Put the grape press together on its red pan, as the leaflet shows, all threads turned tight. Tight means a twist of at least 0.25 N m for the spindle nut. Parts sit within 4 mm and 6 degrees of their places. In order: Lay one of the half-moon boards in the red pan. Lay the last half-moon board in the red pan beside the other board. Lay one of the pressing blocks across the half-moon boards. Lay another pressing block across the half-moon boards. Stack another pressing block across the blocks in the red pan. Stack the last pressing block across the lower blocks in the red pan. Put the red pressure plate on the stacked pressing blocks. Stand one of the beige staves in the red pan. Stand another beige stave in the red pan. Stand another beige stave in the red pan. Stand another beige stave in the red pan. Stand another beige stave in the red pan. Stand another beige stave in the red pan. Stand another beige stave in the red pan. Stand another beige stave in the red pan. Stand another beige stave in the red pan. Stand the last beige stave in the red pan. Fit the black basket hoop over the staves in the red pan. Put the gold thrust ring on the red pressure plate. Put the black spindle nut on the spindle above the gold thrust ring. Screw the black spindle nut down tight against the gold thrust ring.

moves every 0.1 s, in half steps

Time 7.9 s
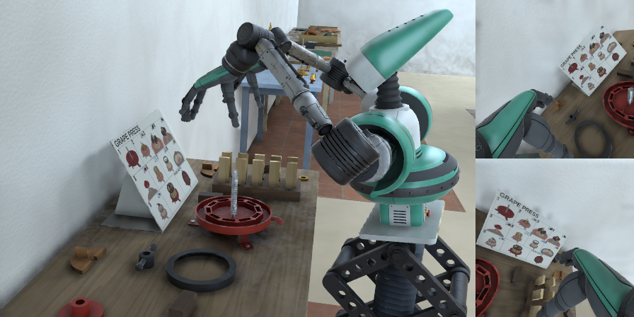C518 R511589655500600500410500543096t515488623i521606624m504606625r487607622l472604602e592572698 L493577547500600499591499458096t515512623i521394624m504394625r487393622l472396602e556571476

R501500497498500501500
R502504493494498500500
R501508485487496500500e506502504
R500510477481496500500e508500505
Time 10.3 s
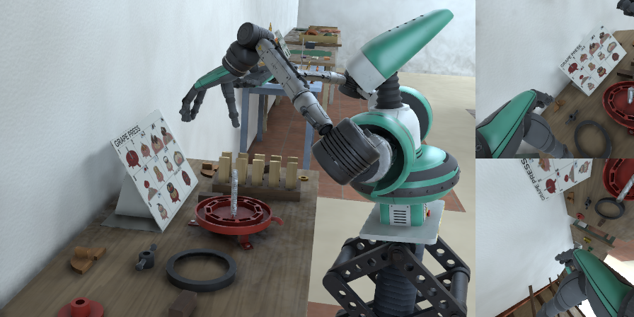C518 R504553625445431453455572446096t515488623i521606624m504606625r487607622l472604602e610580709 L493578548500600499591499458096t515512623i521394624m504394625r487393622l472396602e556571476

R460484548439526448500e499480496
R452456602428542447500
R460446636419552446500
R480452639415552448500e522478501
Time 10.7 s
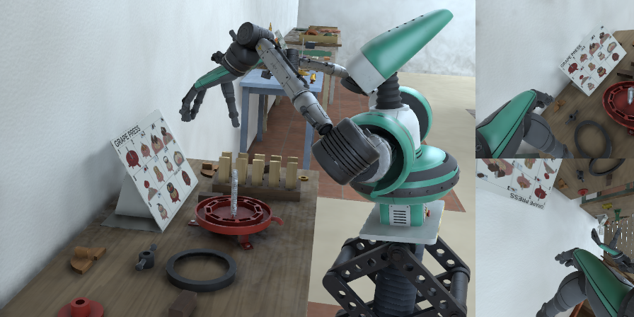C518 R495545650415448511459551425096t515488623i521606624m504606625r487607622l472604602e612575709 L493577548500600499591499458096t515512623i521394624m504394625r487393622l472396602e556571476

R501470627415548448500
R522488609418544449500
R538504586420540450500
R545526571423534447500
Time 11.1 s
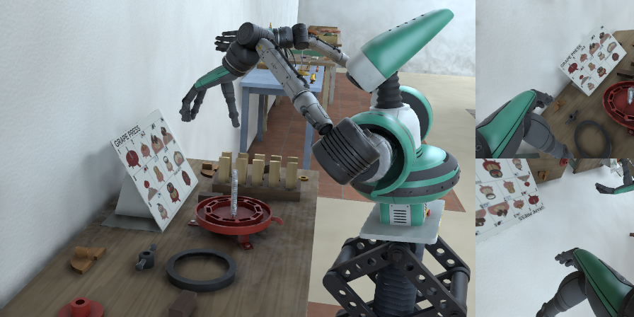C518 R500547673416501554447520417096t515488623i521606624m504606625r487607622l472604602e616571709 L493577548500600499591499458096t515512623i521394624m504394625r487393622l472396602e556571476

R545558560425530444500
R544588552425528440500
R545604543427526439500
R549600529432522442500
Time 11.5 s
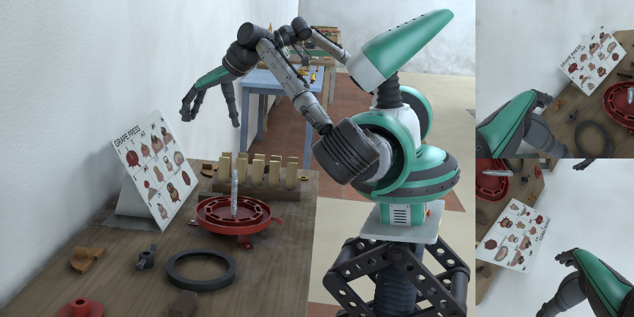C518 R511568683441562551436501423096t515488623i521606624m504606625r487607622l472604602e620573710 L493577548500600499591499458096t515512623i521394624m504394625r487393622l472396602e556571476

R553588517438520446500
R554570508446518449500
R553554500451514454500
R550542497457512458500
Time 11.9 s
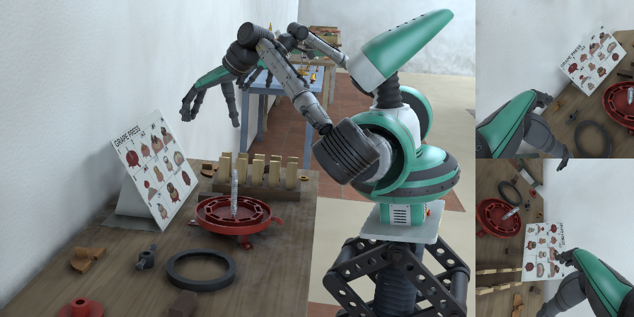C518 R524583683474593525427497432096t515488623i521606624m504606625r487607622l472604602e622577711 L493577548500600499591499458096t515512623i521394624m504394625r487393622l472396602e556571476

R545532496464510464500
R541522496470508470500
R535516496476506475500
R528510494480504480500
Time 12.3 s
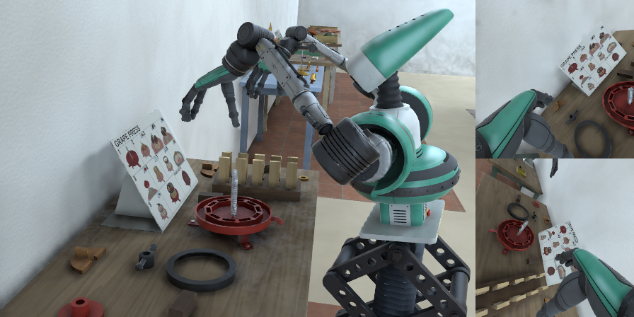C518 R532588681493599507423499436096t515488623i521606624m504606625r487607622l472604602e624579712 L493577548500600499591499458096t515512623i521394624m504394625r487393622l472396602e556571476

R519506495486502486500
R512504498493502492500
Re504494499
R500500500499500498500
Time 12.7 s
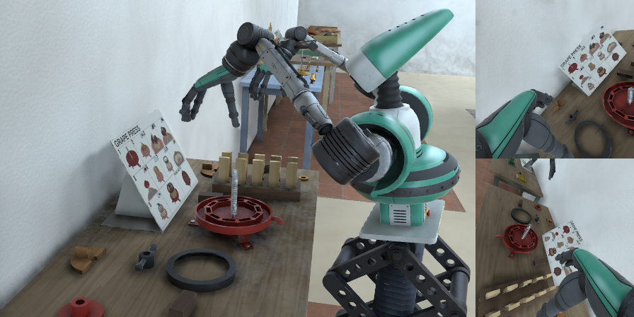C518 R536589680500600500422500438096t515488623i521606624m504606625r487607622l472604602e625579712 L493577548500600499591499458096t515512623i521394624m504394625r487393622l472396602e556571476

R500498500
hold
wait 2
L498500494
L496502489502498499500e501510497
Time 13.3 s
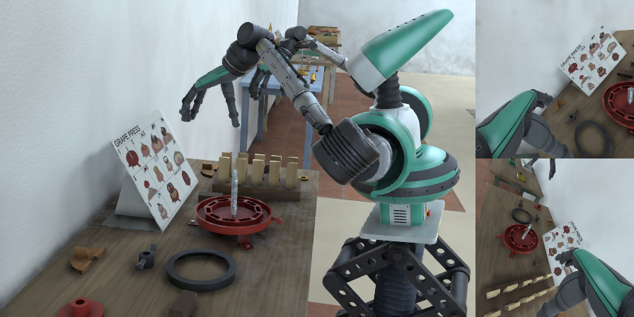C518 R536589680500600500422500438096t515488623i521606624m504606625r487607622l472604602e625579712 L493577547500600499591499458096t515512623i521394624m504394625r487393622l472396602e556572476

L492506484504494499500e504514494
L489508481504494499500e502514495
L487508477504494501500e502520493
L487512475506494498500e501526491
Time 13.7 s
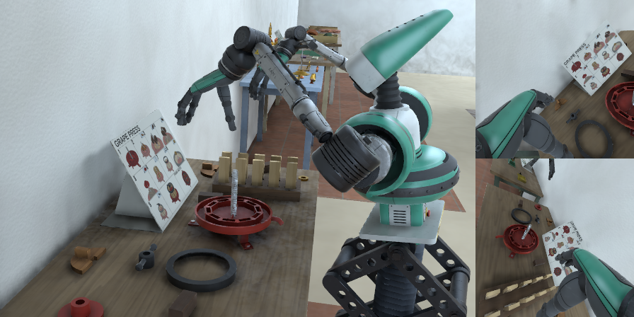C518 R535589680500600500422500438096t515488623i521606624m504606625r487607622l472604602e625579712 L491579543501600502592500461096t515512623i521394624m504394625r487393622l472396602e556575475

L485516476506494498500e498528494
L482518479506494498500e496530495
L481520483506494498500e492534496
L481520488504496499500e487530500
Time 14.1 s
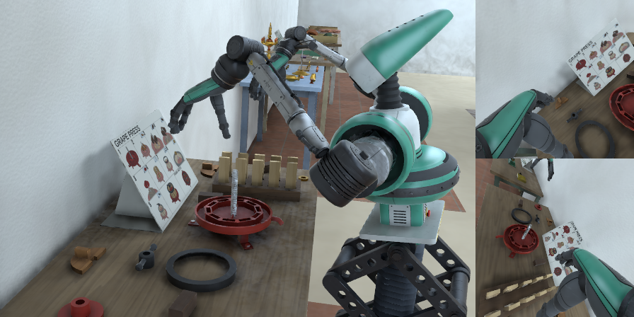C518 R535589680500600500422500438096t515488623i521606624m504606625r487607622l472604602e625579712 L487583539502600507594500465096t515512623i521394624m504394625r487393622l472396602e555582474

L481522494503498497500e484530502
L482520502e479526506
L482518509500502500500e475522507
L482516515e474520511
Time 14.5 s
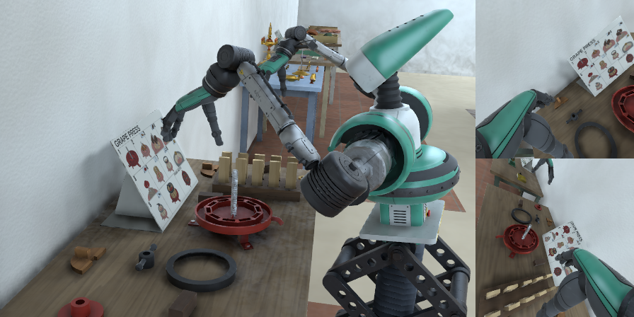C518 R536589680500600500422500438096t515488623i521606624m504606625r487607622l472604602e625579712 L483587539504600509594500466096t515512623i521394624m504394625r487393622l472396602e551587475

L483512519498504501500e471514515
L484510521496504499500e469512515
L487506522494504502500
L489504521492504503500
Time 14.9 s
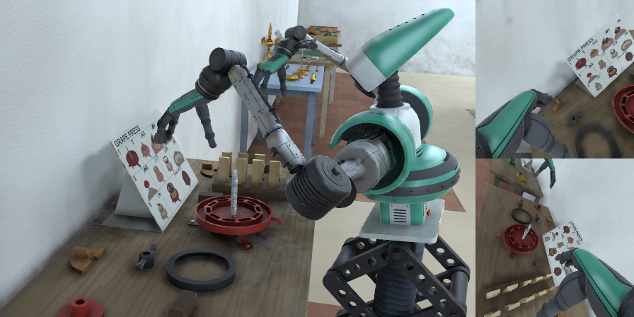C518 R536589680500600500422500438096t515488623i521606624m504606625r487607622l472604602e625578712 L480589543503600506593499463096t515512623i521394624m504394625r487393622l472396602e545590479

L490502520492502503500
L490498519492502503500
L493498515494502502500
L495498510495502504500e496484501
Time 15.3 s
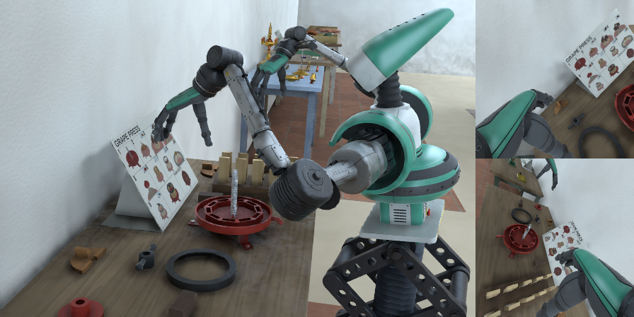C518 R535589680500600500422500438096t515488623i521606624m504606625r487607622l472604602e625578712 L477589547502600501592499462096t515512623i521394624m504394625r487393622l472396602e538594484

L498498507
L499496503
hold
Le509482495
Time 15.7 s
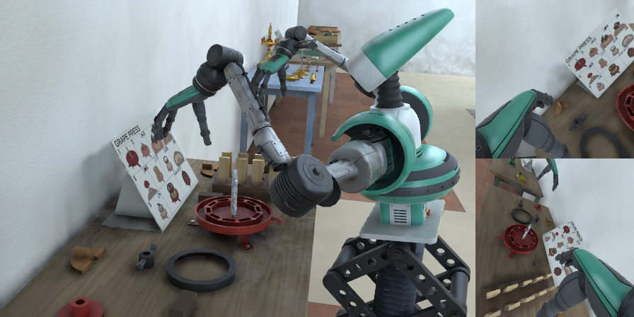C518 R536589680500600500422500438096t515488623i521606624m504606625r487607622l472604602e625579712 L477589548500600500592500461096t515512623i521394624m504394625r487393622l472396602e538592484

Le508482493
Le509482495
L502498499498500501500
hold
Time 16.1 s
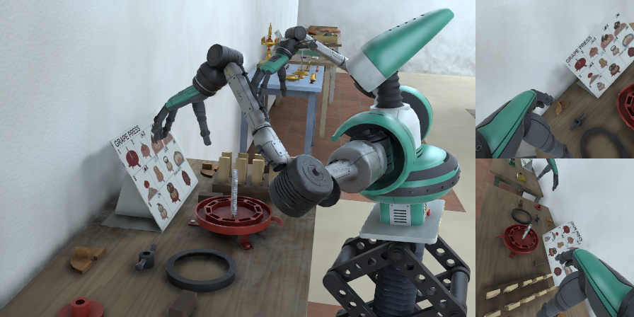C518 R536589680500600500422500438096t515488623i521606624m504606625r487607622l472604602e625579712 L477589548500600499592500461096t515512623i521394624m504394625r487393622l472396602e538592484

hold
Lr500501500
Li501500500m501500500r500518501l500505503
Li502500500r500547490l503533506
Li502500500m502500500r502562461l507560489
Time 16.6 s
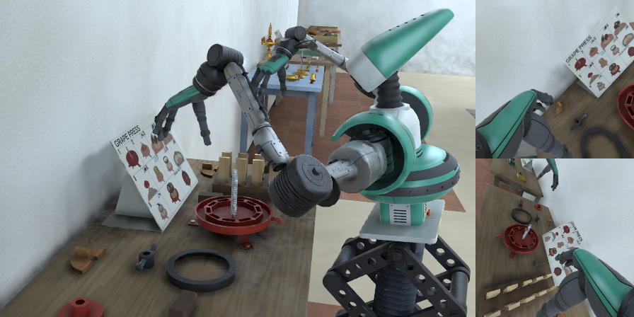C518 R536589680500600500422500438096t515488623i521606624m504606625r487607622l472604602e625579712 L477589548500600499592500461096t515512623i522395624m505394625r487416622l473406607e538592484

Lr503543450l507557460
Lr502517458l502529455
Ll501505470
Ll501499491
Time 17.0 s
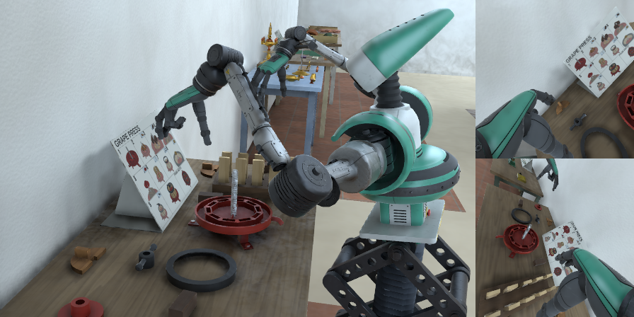C518 R536589680500600500422500438096t515488623i521606624m504606625r487607622l472604602e625579712 L477589548500600499592500461096t515512623i523394624m506394625r490459568l478462564e538592484

L498502501t500498501i501505501m500502500r500500498l501499496
L481518500t500493501i501511501m500508500r500500499
L460540500500498500500t500489501i500514501m500512500
L435566502500496500500t500487501i500512500m500512500
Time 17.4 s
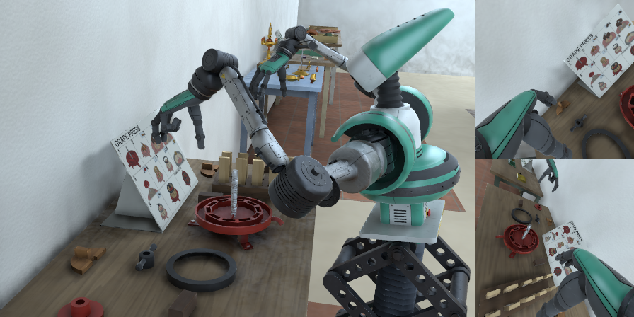C518 R536589680500600500422500438096t515488623i521606624m504606625r487607622l472604602e625579712 L473593548500600499592499462087t515505624i524406626m506401625r490460566l479461560e538593484

L418582502500494500500t500488500i500510500m500512500
L411592500500494500500t500489500i500504500m500510500
L409596501500494500500t500495500i500504500m500505500
L407596502501494502500t500498500i500501500m500501500
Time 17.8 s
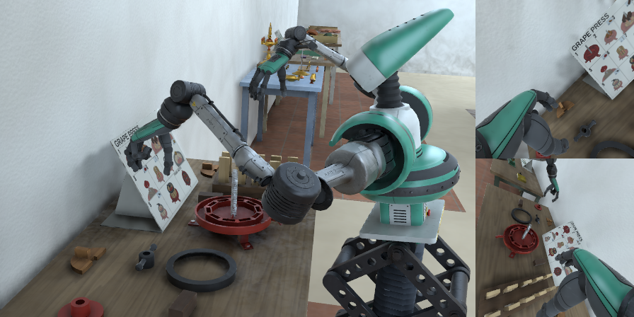C518 R535589680500600500422500438096t515488623i521606624m504606625r487607622l472604602e625579712 L455612549502600499594498465063t515492624i524414626m506414625r490460566l479461560e533598488

L407596502501494502500t500492500i500505500m500503500r500500498l500500498
L407596502499494503500t500499500i500501500m500501500r500500499l500501500
L407596502499492503500t500493500i500504500m500505500r500500499l500500499
L407598502499492503500t500503500i500498500m501500500r500500501l500500501e465528557
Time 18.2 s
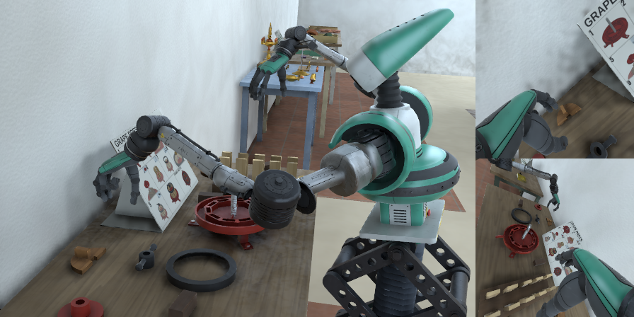C518 R536589680500600500422500438096t515488623i521606624m504606625r487607622l472604602e625579712 L437629549502600499595498469057t515488625i524417626m506416625r490460565l479461559e526605498

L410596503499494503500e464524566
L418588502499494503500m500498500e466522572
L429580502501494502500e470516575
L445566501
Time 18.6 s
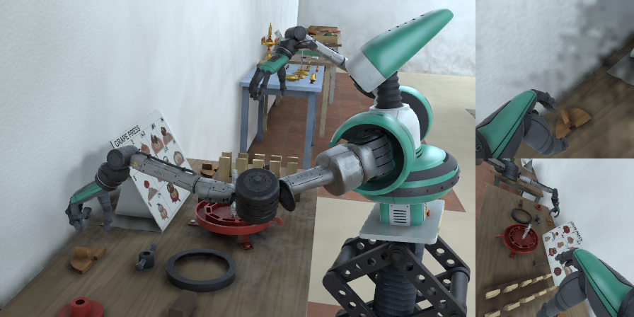C518 R535589680500600500422500438096t515488623i521606624m504606625r487607622l472604602e625579712 L418651550503600499596497473060t515490625i524416626m506416625r490460566l478461560e518609513

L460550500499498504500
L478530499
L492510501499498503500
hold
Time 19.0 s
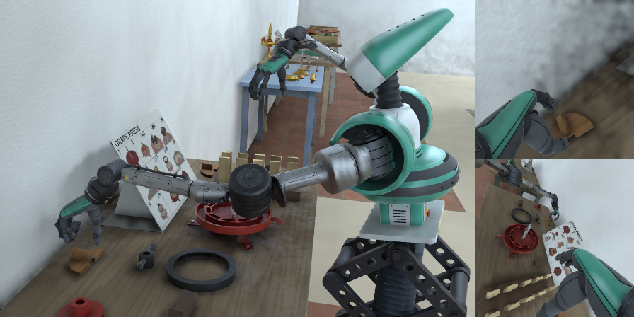C518 R535589680500600500422500438096t515488623i521606624m504606625r487607622l472604602e625579712 L412658550501600499597498474060t515491625i524416626m506416625r490460566l478461560e516610521

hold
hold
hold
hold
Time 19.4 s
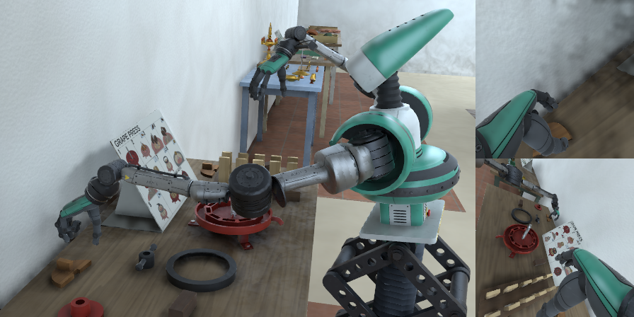C518 R535589680500600500422500438096t515488623i521606624m504606625r487607622l472604602e625579712 L412658550501600499597499474060t515491625i524416626m506416625r490460566l478461560e516610521

L495494481502502506500
L488490460504504511500
L482490445505506513500
L482494445504508516500
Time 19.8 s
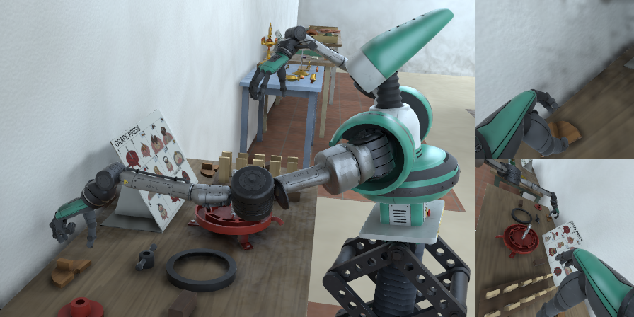C518 R536589680500600500422500438096t515488623i521606624m504606625r487607622l472604602e625579712 L409657543495600501596505472060t515491625i524416626m506416625r490460566l478461560e517611518

L486502454503506514500
L490510467503504509500
L496510482
hold
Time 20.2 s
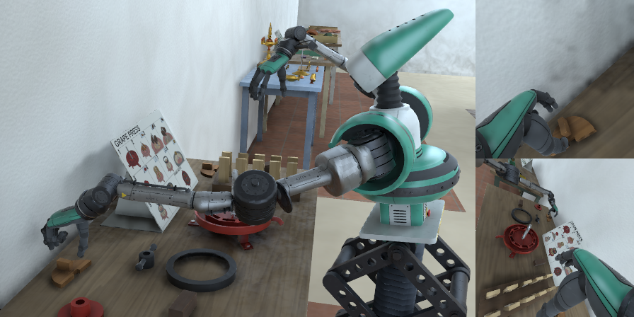C518 R535589680500600500422500438096t515488623i521606624m504606625r487607622l472604602e625579712 L407658536488599504594513469060t515491625i524416626m506416625r490460566l478461560e518612515

hold
L497500497
L492504495
L492512495501502502500
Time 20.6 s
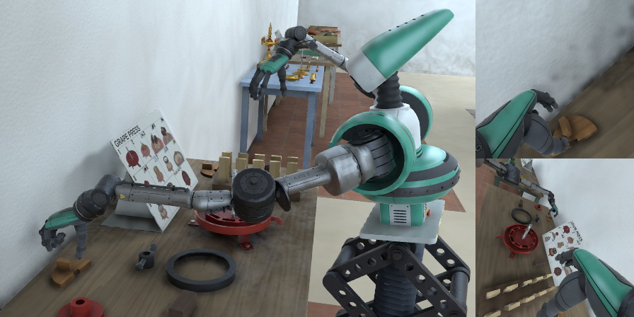C518 R536589680500600500422500438096t515488623i521606624m504606625r487607622l472604602e625579712 L406659535488599504594513469060t515491625i524416626m506416625r490460566l478461560e518611517

L494522496
L499530496
L500532500
L500530500
